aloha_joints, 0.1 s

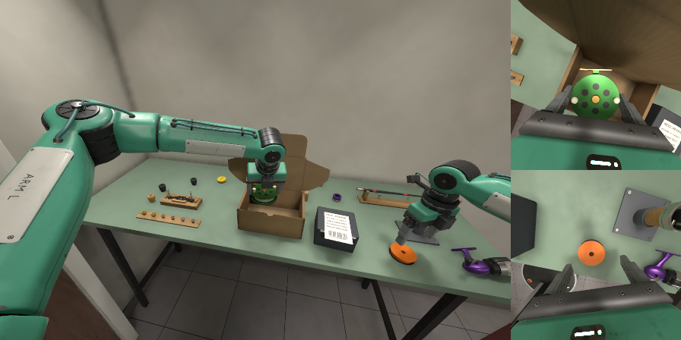R joints 87 58 -85 97 89 -92 15, 598 -361 81, 1 0 -100, 40 -92 1, 92. L joints 111 23 -110 94 88 -75 84, 655 92 140, 34 8 -94, 23 -97 0, 87. Torso joints 515. Base. Camera 134 27 531, 85 16 -51, 19 -98 1
[1.940, 0.404, -1.920, 1.646, 1.540, -1.315, 1.466, 0.79, 1.526, 1.018, -1.488, 1.684, 1.553, -1.613, 0.255, 0.84, 0.515, 0.000, 0.000, 0.000]

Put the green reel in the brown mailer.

[1.923, 0.400, -1.927, 1.637, 1.525, -1.303, 1.466, 0.74, 1.526, 1.018, -1.489, 1.682, 1.553, -1.613, 0.253, 0.84, 0.515, 0.000, 0.000, 0.000]
